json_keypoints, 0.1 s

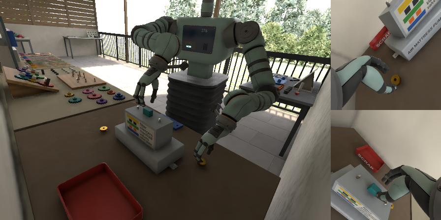R 580 78 971, 1 -1 -100, 99 -16 1, 29, tips 13 19 104, 20 60 105, 5 60 105. L 534 292 826, 0 -5 -100, -97 25 -1, 40, tips 12 -13 104, 20 -66 105, 6 -66 105. Base. Camera 953 401 1185, -75 -50 -44, -58 81 7
{"right": {"points": [579.5, 78.8, 1090.6, 555.9, 82.1, 970.5, 604.4, 74.1, 970.7], "thumb": [12.8, 18.6, 104.2], "index": [20.1, 60.4, 105.1], "middle": [5.1, 60.3, 105.0]}, "left": {"points": [533.8, 297.7, 946.4, 504.3, 299.7, 826.2, 562.8, 284.5, 826.8], "thumb": [12.1, -12.8, 104.3], "index": [20.0, -65.8, 105.2], "middle": [5.6, -66.1, 105.4]}, "base": [0.0, 0.0, 0.000]}

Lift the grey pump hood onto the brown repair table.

{"right": {"points": [578.5, 81.8, 1090.9, 555.2, 85.4, 970.7, 603.4, 77.2, 971.1], "thumb": [12.9, 18.3, 104.2], "index": [20.2, 60.5, 105.1], "middle": [5.1, 60.2, 105.0]}, "left": {"points": [533.9, 296.8, 946.4, 504.4, 298.8, 826.2, 563.0, 283.6, 826.8], "thumb": [12.2, -12.9, 104.3], "middle": [5.7, -66.0, 105.4]}, "base": [0.0, -0.1, 0.000]}
